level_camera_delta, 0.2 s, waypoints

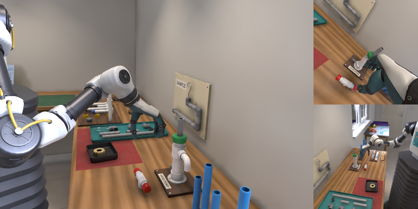R -28 308 757, 0 100 0, 91 0 42, 63, tips 15 8 124, 21 86 125, 4 85 125, -13 86 122, -28 88 109. Base. Camera 1313, 1 26 97, 100 -3 0

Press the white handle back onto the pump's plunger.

R495532499500496500501t500500500i500501500m500500500r500500500l500500500 B500500500
